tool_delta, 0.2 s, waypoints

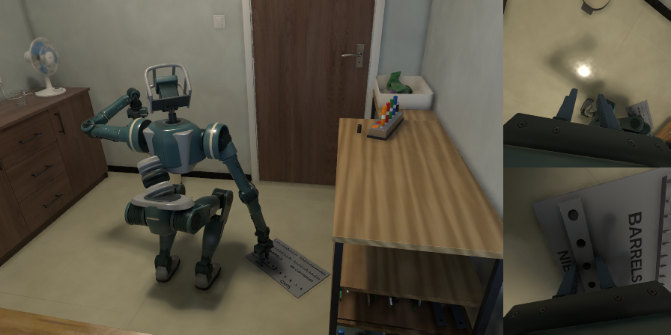R 1 1466 1678, 0 100 0, 77 0 64, 30. L -698 749 2063, 0 100 9, 100 0 6, 36. Base. Camera 1486, -2 45 89, 100 5 0

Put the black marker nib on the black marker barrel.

R501501494500500500470 B500500500
